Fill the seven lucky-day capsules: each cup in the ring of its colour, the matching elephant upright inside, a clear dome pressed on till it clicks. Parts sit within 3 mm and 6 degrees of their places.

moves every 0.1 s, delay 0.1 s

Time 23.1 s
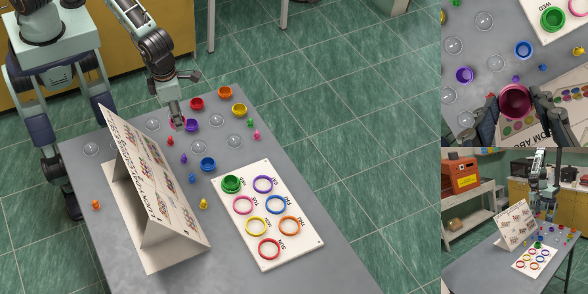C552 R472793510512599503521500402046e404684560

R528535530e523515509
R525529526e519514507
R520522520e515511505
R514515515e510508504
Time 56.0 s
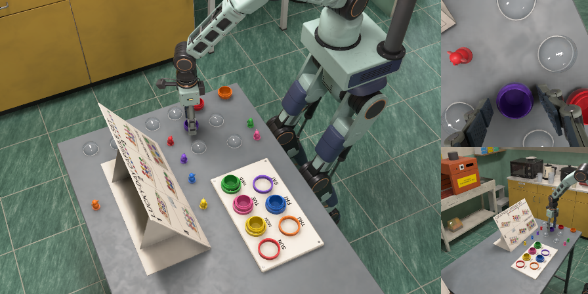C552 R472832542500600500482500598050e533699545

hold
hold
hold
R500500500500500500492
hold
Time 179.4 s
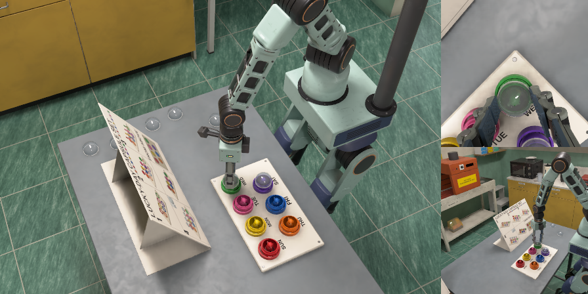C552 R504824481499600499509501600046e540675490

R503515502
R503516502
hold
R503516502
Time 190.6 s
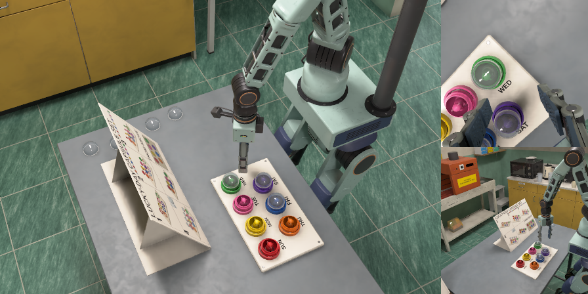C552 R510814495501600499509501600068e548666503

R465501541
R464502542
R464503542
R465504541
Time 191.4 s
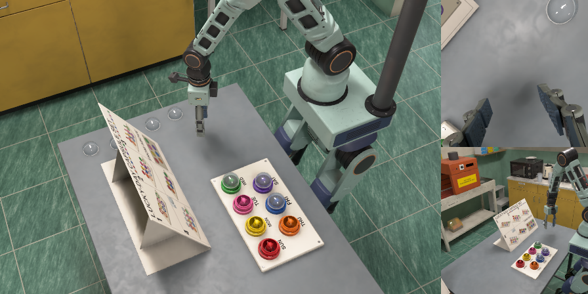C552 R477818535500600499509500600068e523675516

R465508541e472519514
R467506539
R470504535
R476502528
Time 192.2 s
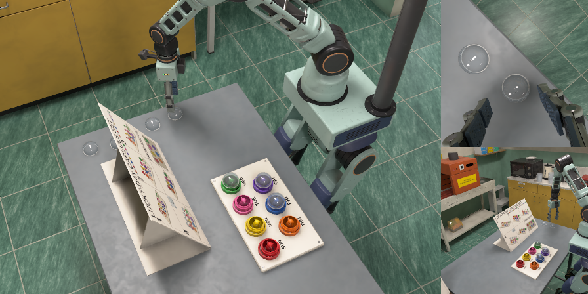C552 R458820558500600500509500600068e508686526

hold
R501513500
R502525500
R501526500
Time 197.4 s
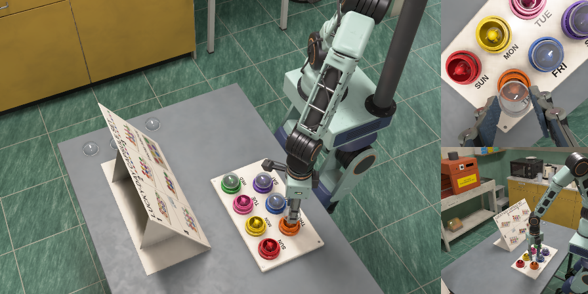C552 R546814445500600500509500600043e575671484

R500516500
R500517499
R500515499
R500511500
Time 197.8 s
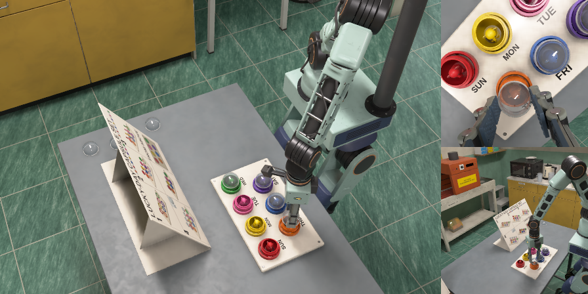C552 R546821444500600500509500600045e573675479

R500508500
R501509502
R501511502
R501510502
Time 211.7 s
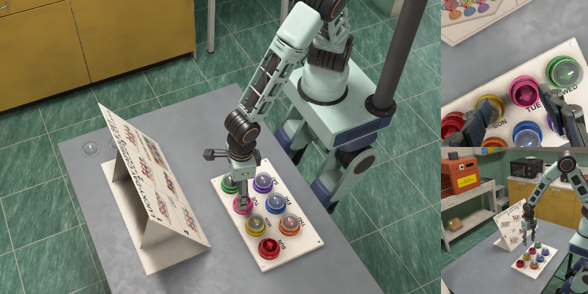C552 R503812465498600499472500596068e549671492

R465499542500485501500
R466499541499484502500
R467498542499483502500e482499522
R467496543499482502500
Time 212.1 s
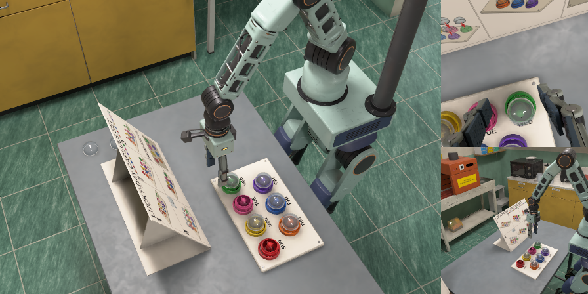C552 R490812481497600498452501588068e539670502

R466496542499482502500
R466496543499482502500
R465496542499481501500
R464496541499481501500
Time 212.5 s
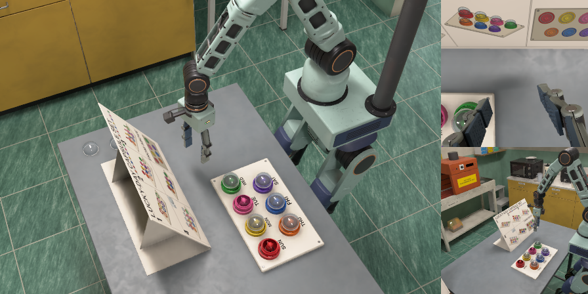C552 R475810501496600495430501571068e530671515

R463497539499482502500
R461499538499482502500
R458501535499482501500
R455503532498483501500
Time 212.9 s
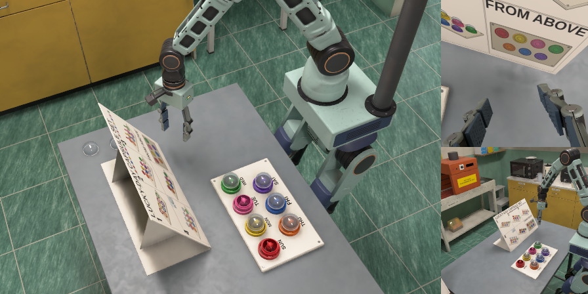C552 R456809520496600492411501546068e520676526

R453506527498484501500
R452508522499485502500
R449512515499486502500e467533511
R448514508499488501500e467539507
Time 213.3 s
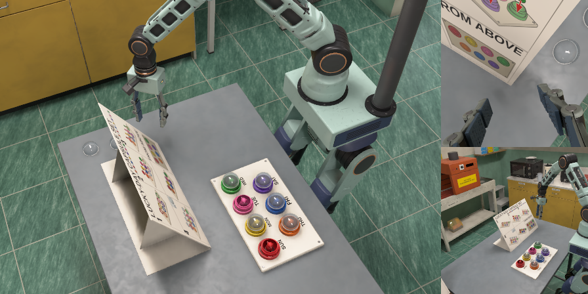C552 R438811530498599489403501526068e505689534

R451515499499490501500e469541503
R456515492499491502500
R466512488499494502500
R476510488500496501500
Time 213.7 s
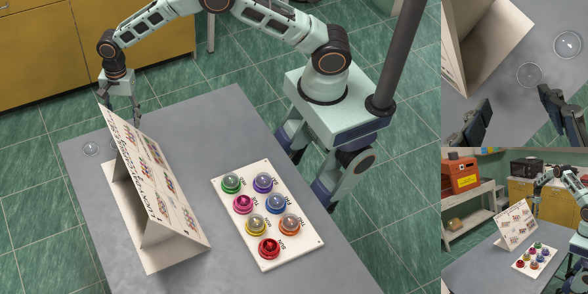C552 R416818528500599487401501510068e493707534

R488505493
hold
R500500500
R500500499
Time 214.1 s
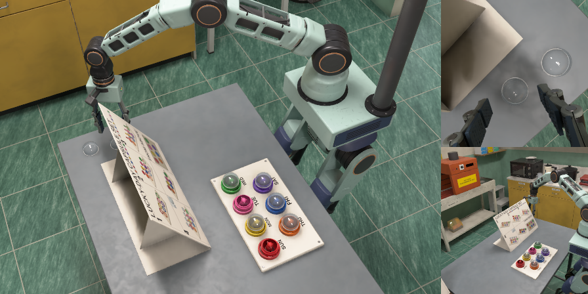C552 R413820527499599488400500508068e491710533

R500501499499499501500
R500505500499493500500
R500510501500486500500
R500516500500483500500
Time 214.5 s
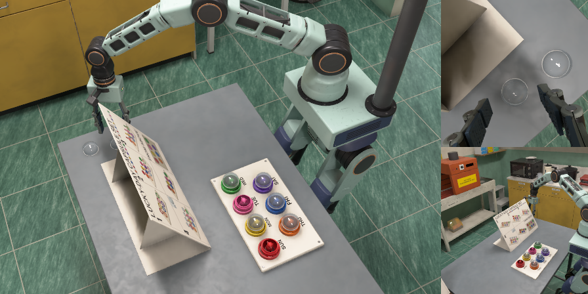C552 R413821527500599487400500501068e490713535

R500517500500485500500
R501520500500491500500
R501520499
R500515500
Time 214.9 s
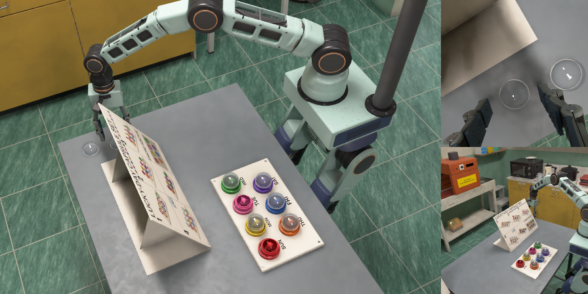C552 R413829527503599487402501482068e488719535

R499509500
R500504500
R500501500
hold
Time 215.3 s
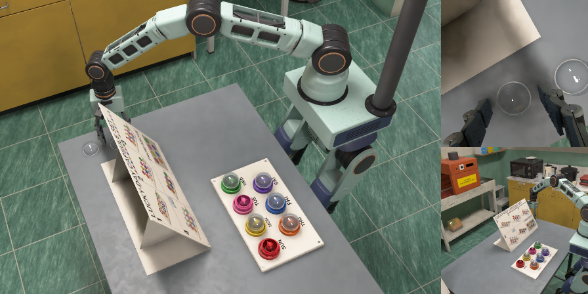C552 R413833527502599487402500483068e488720535

R500500500500500500467
hold
R500500500
hold
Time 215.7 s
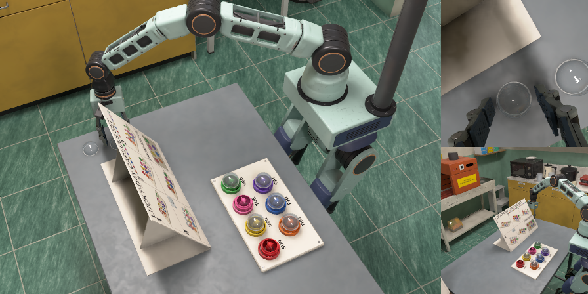C552 R413833527502599487402500483048e488720535

hold
hold
hold
hold
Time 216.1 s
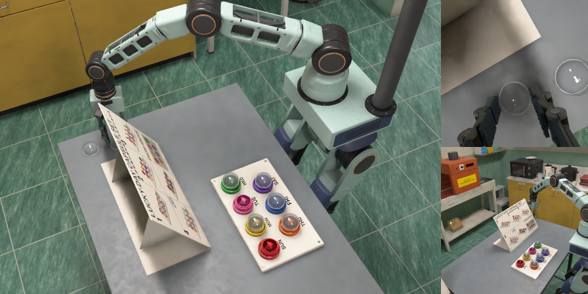C552 R413833527502599487402500483044e488720535

R500489500
R502477501
R511468508
R523468514
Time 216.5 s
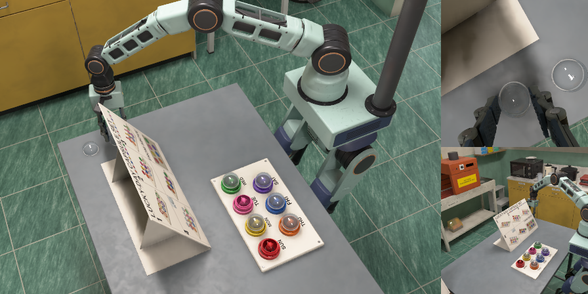C552 R416823529502599487402500483044e490713536

R533471518
R541477518
R546483514
R548487506500499499500
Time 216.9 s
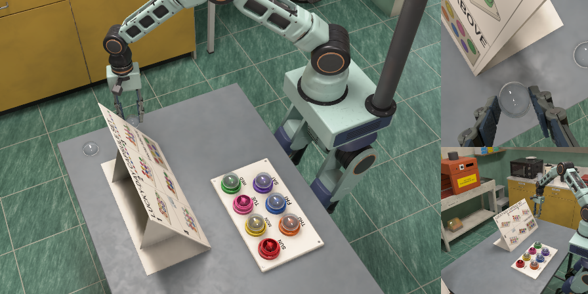C552 R432814535501599487401499483044e502693541

R548490495e528468495
R546493484
R542496474
R538498467
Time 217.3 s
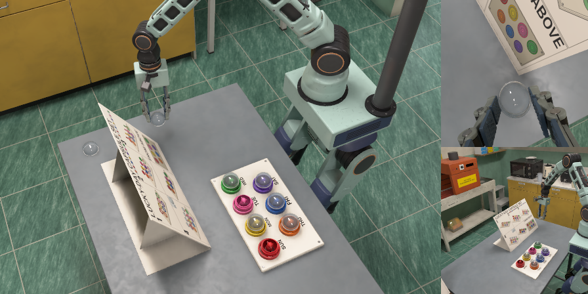C552 R452811529501599487402499482044e514680538

R535499463
R534500460
R532500460
R531500460
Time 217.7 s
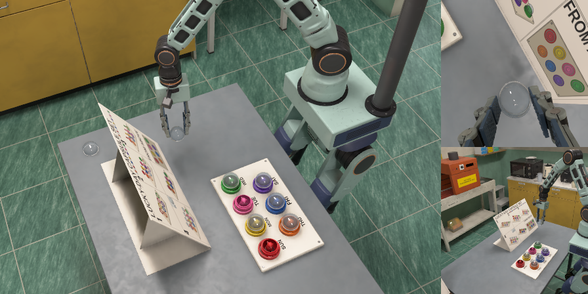C552 R467811512502599487402499482044e522674530

R531499460
R533498461
R535497462
R536496463
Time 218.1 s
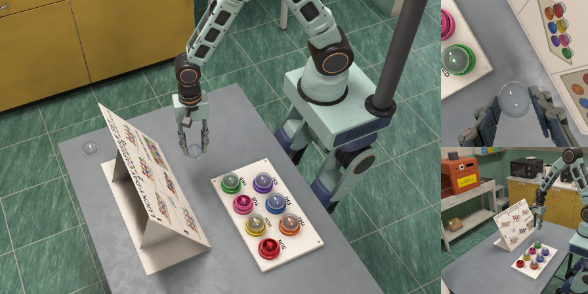C552 R483810492502599487402499482044e529670523

R536497465
R537499466
R537501467500500499500
R537504466
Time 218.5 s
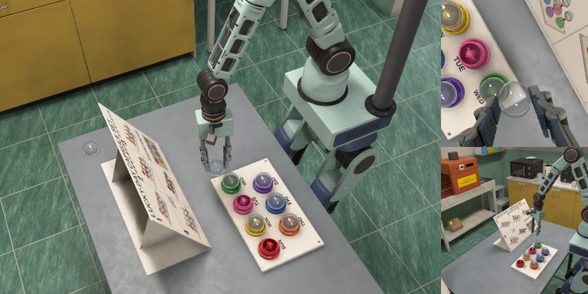C552 R498809479502599487402500482044e537667516

R534507468500500500500
R529509471
R522509477
R516508483
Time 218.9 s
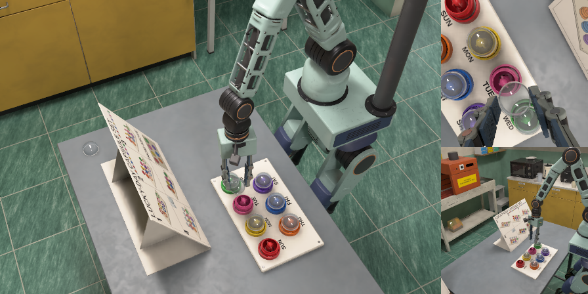C552 R511813465502599488402500482044e540668508

R508505491
hold
hold
hold
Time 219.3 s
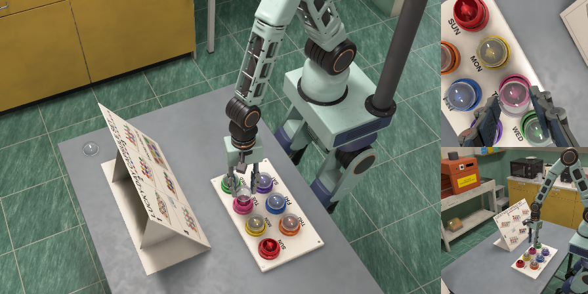C552 R513814463502599487402500482044e539669506

R501509501
R502517501
R501519501
R500515501
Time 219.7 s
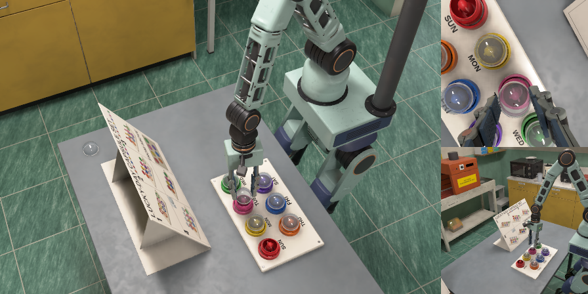C552 R513820463502599487402500482044e535672503

R500511501
R500508500
R501509500
R502511501
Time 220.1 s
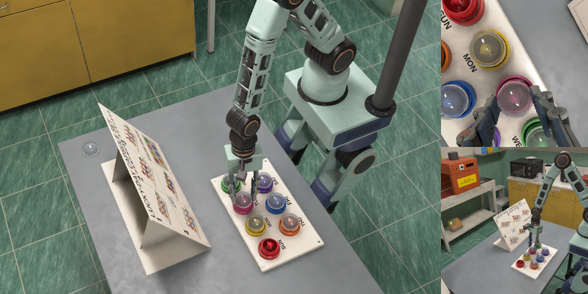C552 R513825464502599487402500482047e532674501

R502512502
R502514503
hold
hold
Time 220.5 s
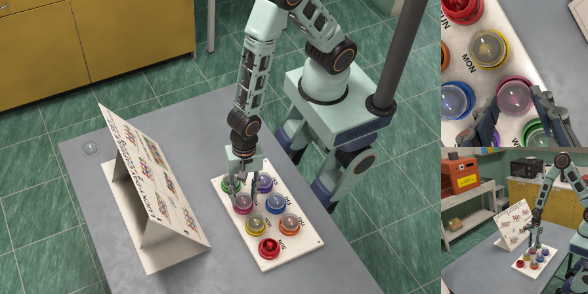C552 R513825464501599486402499482047e531675501

R503517503
R503519503
hold
hold
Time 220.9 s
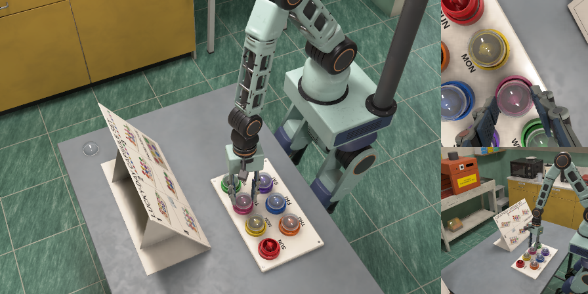C552 R513825464500599485402498482048e531675501

R502509501
R500500500502500498512
R500498500
hold
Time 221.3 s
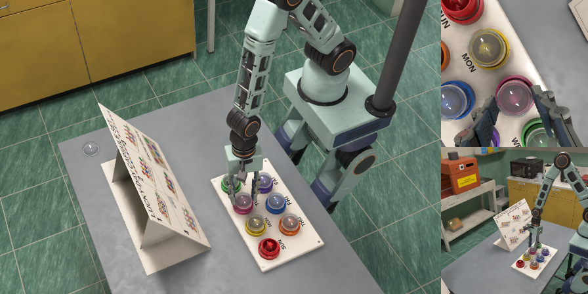C552 R513825464502599487402500482060e532675501

hold
R500498499
R499488500e512492502
R496477503500501500500e518486509
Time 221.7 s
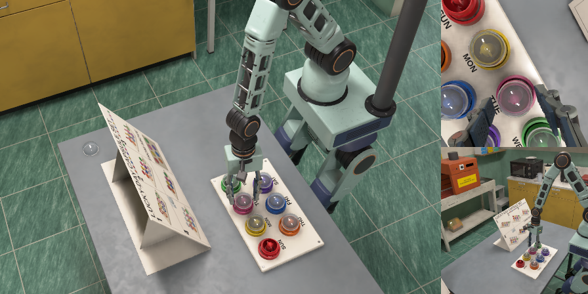C552 R513821464502599487402500482060e534673502

R484474513500503500500e512486519
R468478526500506500508e503491525
R457486534500508500500
R453493538500510500500
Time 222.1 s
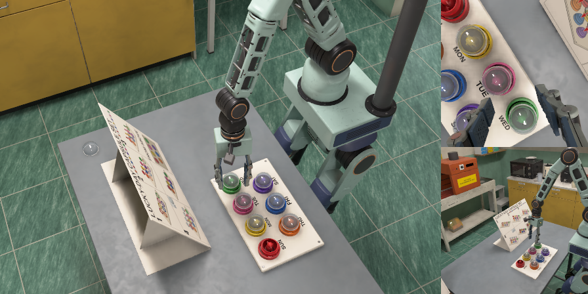C552 R498812476501599486400500492068e536669512

R451497541501511500500
R451498543501512500500
R453498544500513500500
R454498545500514500500
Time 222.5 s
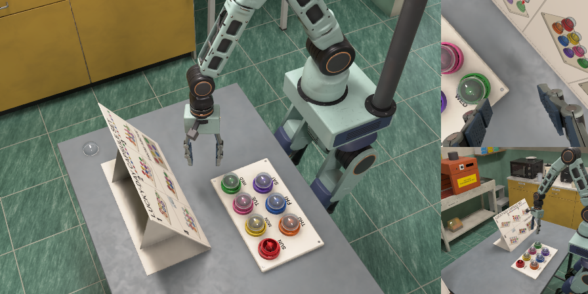C552 R480811493499599487400501509068e528671520

R455497546500515501500
R455497546501516501500
R455497546501516501500
R455497545500515500500
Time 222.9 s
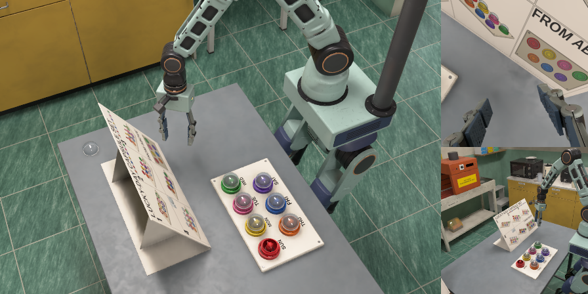C552 R457810516496599488406501534068e521675527

R453496544500515500500
R451497542501515501500
R448500535501515501500
R443503527500515501500e470531502
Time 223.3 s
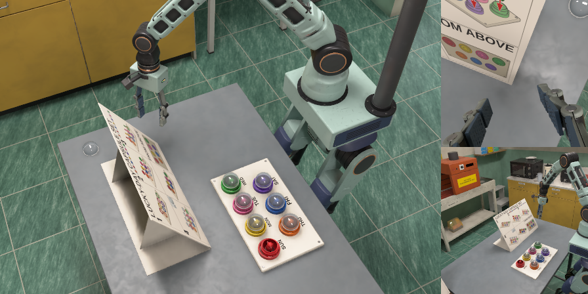C552 R435809534494599489417501555068e510684533

R440508514500514501500
R438512501501513501500
R441515487501511501500
R443516477500510501500
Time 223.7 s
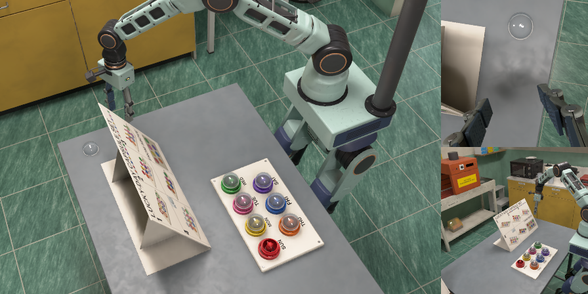C552 R412813534493599490427501568068e495704531

R452516472500509502500
R462514472501507502500
R472511475500504502500
R480508481500503502500
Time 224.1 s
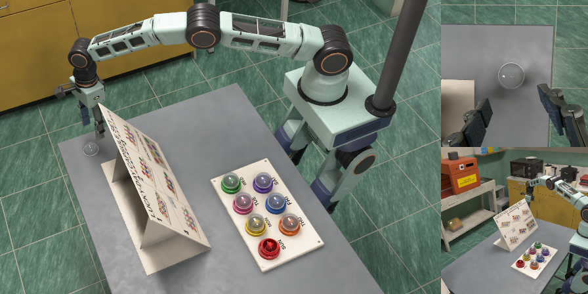C552 R394819522491599492435500576068e486728526

R489504490
R496501496
hold
hold
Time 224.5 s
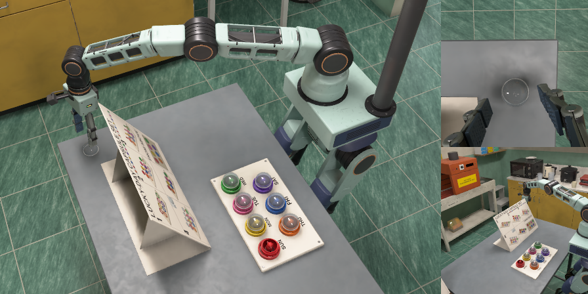C552 R392820520490599492436500577068e485733525

R501512500
R502524500
R502528500
R500522500
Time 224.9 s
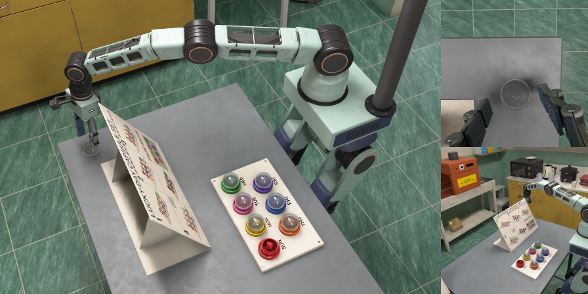C552 R392829520490599492436500576068e484736525

R500515500
R499509500
R500504500
hold
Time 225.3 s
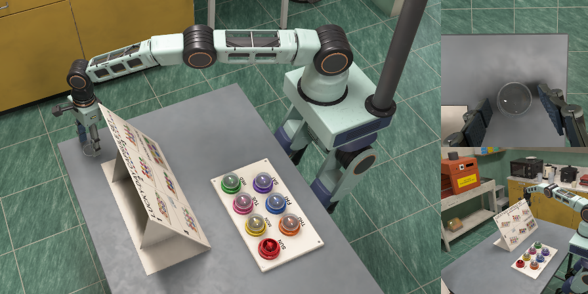C552 R392833520490599492436500577068e484739526

hold
R500500500500500500467
hold
hold
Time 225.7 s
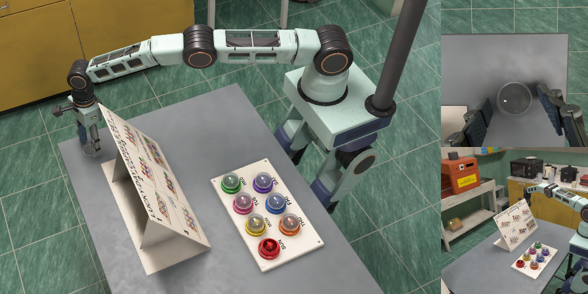C552 R392833520490599492436500577051e484739525

hold
hold
hold
hold
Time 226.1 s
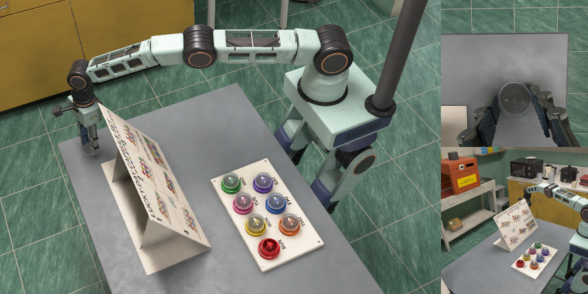C552 R392833520490599492436500577044e484739525

hold
R500487500
R502474502
R512466512
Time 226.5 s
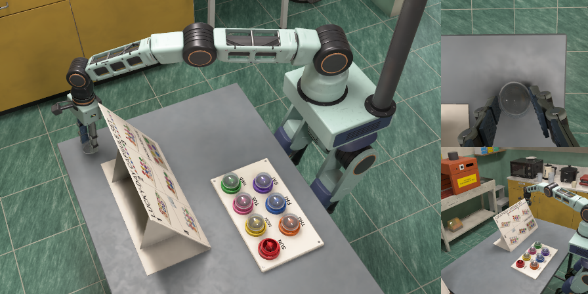C552 R393825521489599492436499577044e485734525

R524465523
R536466529
R546470530
R553475527e531442506
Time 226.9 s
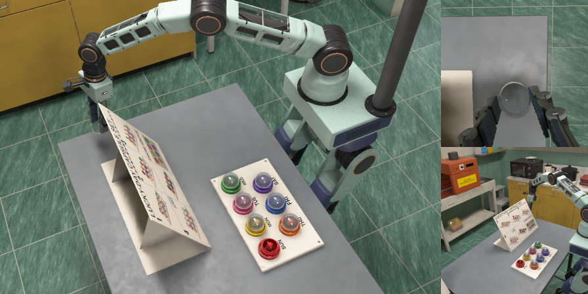C552 R410811534488599491436499577044e494705529

R558479519
R561484505
R562488491
R559493477
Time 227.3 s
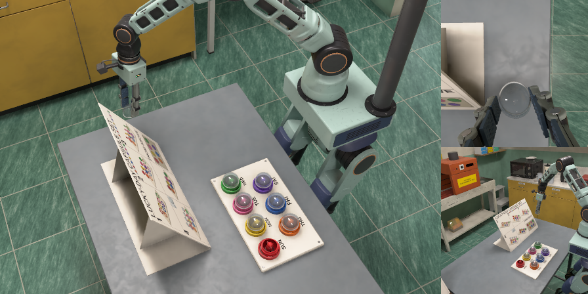C552 R433805535488599492436499577044e511683529

R555497467
R551500460
R547501457
R545502454
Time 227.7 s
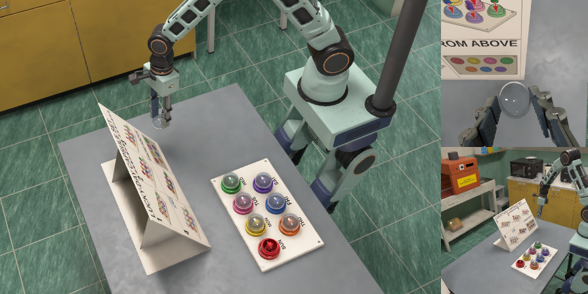C552 R456804518489599492436499577044e525672523

R544502452500499498500
R542503450
R541503450500500499500
R540503450
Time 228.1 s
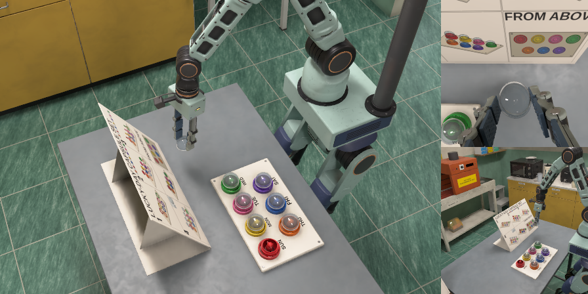C552 R474805496490599492436499576044e536668514

R540502450
R540502451
R541502450
R541502451e521500477
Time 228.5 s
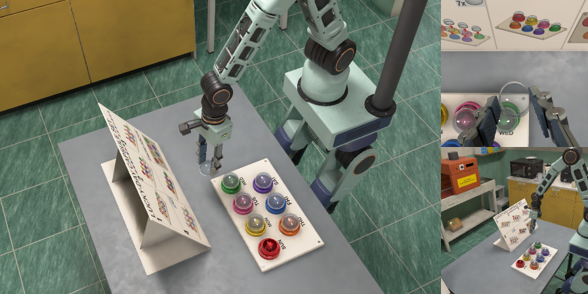C552 R495806471490599492436500576044e545667505

R540502451
R540504451500500500500
R541506451
R540507451
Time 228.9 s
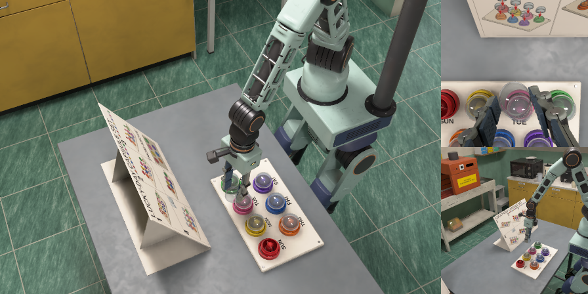C552 R510808452489599492436499577044e555668494

R539509453
R535509457
R530509463
R523508471
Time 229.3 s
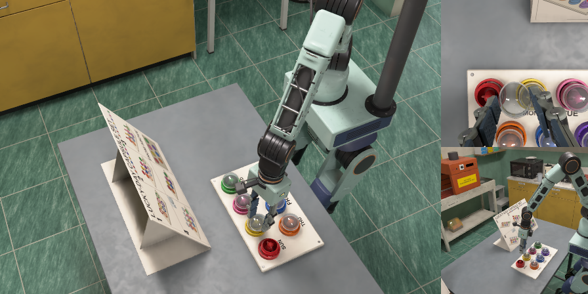C552 R526812433490599492436499577044e563673483

R516507479
R509504489
hold
hold
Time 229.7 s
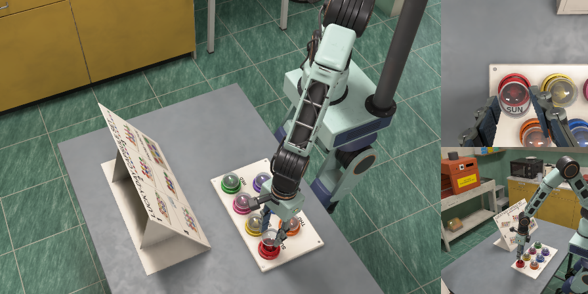C552 R530814427490599492436500576044e565675479

hold
R501509499
R501518498
R500519498
